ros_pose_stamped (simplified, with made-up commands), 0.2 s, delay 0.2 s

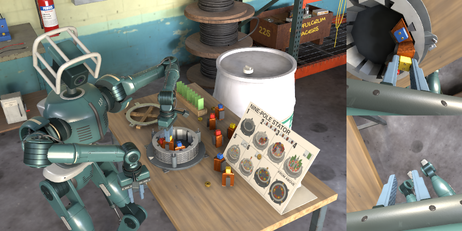R 442 -140 133, 0 0 -100, -52 -86 -1, 30. L 333 246 130, 1 0 -100, 18 -98 0, 22. Base. Camera 1164 -901 1130, -49 70 -53, 84 55 -5
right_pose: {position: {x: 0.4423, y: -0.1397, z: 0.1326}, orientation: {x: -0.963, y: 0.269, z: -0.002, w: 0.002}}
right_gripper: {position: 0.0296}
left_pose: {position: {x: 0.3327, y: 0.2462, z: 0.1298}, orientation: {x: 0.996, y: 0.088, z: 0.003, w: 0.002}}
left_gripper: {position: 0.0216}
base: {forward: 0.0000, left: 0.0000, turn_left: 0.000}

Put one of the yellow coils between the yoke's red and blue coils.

right_pose: {position: {x: 0.4420, y: -0.1398, z: 0.1327}, orientation: {x: -0.963, y: 0.269, z: -0.002, w: 0.003}}
left_pose: {position: {x: 0.3324, y: 0.2461, z: 0.1207}, orientation: {x: 0.996, y: 0.088, z: 0.003, w: 0.002}}
left_gripper: {position: 0.0000}
